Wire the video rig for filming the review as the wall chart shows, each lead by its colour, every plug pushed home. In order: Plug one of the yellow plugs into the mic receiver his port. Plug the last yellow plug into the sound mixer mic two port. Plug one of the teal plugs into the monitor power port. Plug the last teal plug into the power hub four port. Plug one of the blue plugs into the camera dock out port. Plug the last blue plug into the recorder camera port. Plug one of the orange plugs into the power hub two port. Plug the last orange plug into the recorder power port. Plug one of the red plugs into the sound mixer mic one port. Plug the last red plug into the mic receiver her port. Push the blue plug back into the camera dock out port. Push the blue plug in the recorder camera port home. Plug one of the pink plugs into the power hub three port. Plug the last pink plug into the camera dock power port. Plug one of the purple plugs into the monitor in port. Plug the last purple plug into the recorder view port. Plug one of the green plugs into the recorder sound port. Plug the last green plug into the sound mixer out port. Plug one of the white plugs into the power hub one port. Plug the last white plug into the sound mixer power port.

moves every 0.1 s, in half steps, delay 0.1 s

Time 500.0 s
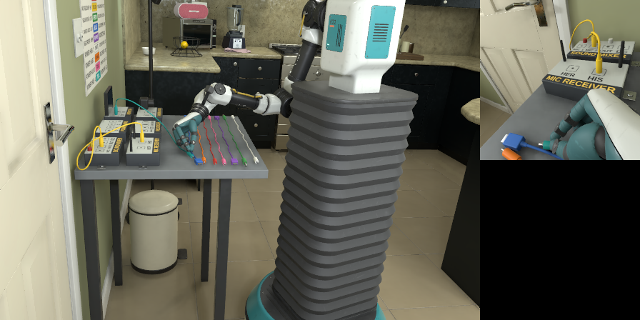C520 R462618591527568432407500463000t513539624i518549625m506544566r490541559l478540553e547591661

R507484510t501490501i497515501m500500506
Ri498509500m500500503r500500502l500500502
Rr500500502
Rm500500501r500500502l500500502
Rr500500502
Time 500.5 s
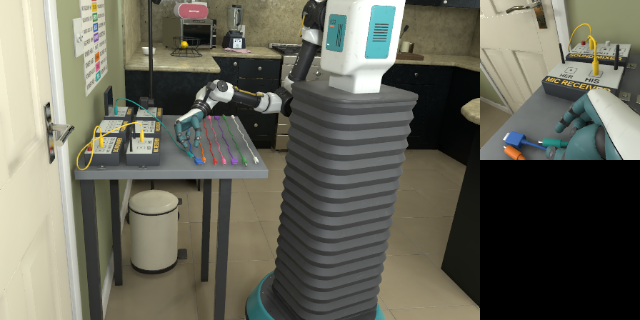C520 R463615594527568432407500463010t515529625i515564625m506544574r490540565l479540558e548590663

hold
R502498496500498500500
R501502494500494500500
R500506490500492500500
R498508491500490500500
R499508488500488500500
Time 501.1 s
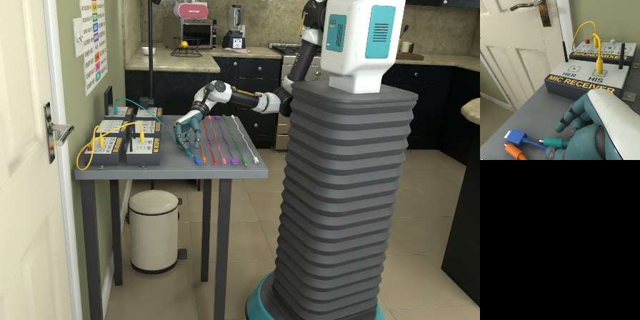C520 R463617592530568433409500459011t515529625i515565625m506544574r490540566l479540560e547590663

R498508491500488500500
R500508490500490500500
R501510494500492500500
R502510496
R502510499
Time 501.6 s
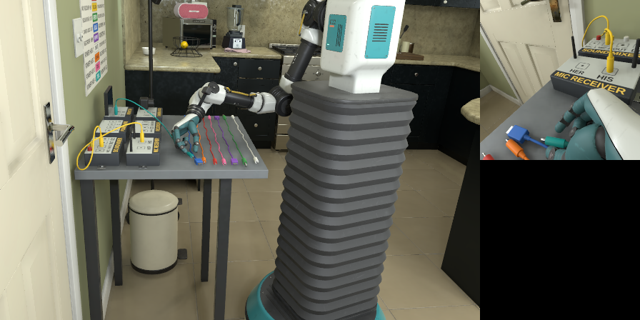C520 R463620591536568436413500451011t515529625i515565625m506544574r490540566l479540560e543589661

R500508497
R502508499
R502506499
hold
hold
